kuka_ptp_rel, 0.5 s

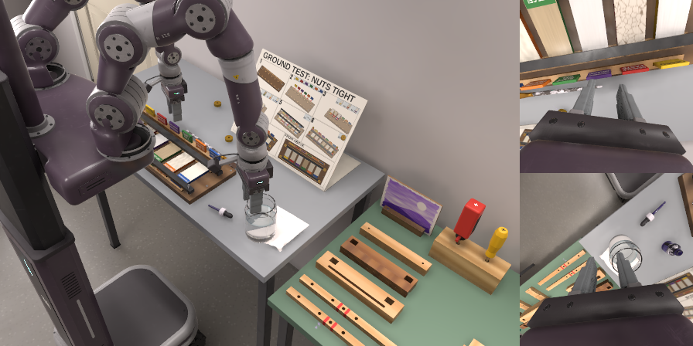R joints 51 17 38 113 1 11 -26, 242 -410 1000, 0 0 -100, 43 90 0, 37. L joints -11 45 29 95 -2 11 -8, 413 124 905, -1 1 -100, 34 94 0, 40. Torso joints 845. Base. Camera -330 -969 1828, 54 50 -68, 70 -72 2

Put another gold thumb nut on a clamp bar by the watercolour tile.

R: PTP_REL {A1 0.03, A2 -0.08, A3 0.03, A4 0.09, A5 0.02, A6 -0.06, A7 -0.04}
L: PTP_REL {A1 -11.81, A2 16.74, A3 -11.59, A4 -24.24, A5 -0.11, A6 19.00, A7 3.77}
L: GRIP(43.1)
